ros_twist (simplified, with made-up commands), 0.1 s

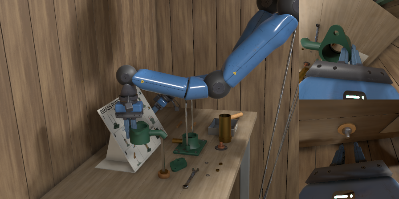R 669 -438 848, 70 -6 -71, 9 100 0, 31. L 652 255 997, 0 0 -100, 100 0 0, 11. Base. Camera 405 1530 1497, 13 -95 -27, -99 -12 -6

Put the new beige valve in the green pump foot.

right_twist: {linear: {x: -0.003, y: 0.002, z: -0.066}, angular: {x: 0.00, y: 0.00, z: 0.00}}
right_gripper: {position: 0.031}
left_twist: {linear: {x: 0.000, y: 0.000, z: 0.000}, angular: {x: 0.00, y: 0.00, z: 0.00}}
left_gripper: {position: 0.000}
cmd_vel: {linear: {x: 0.000, y: 0.000}, angular: {z: 0.00}}
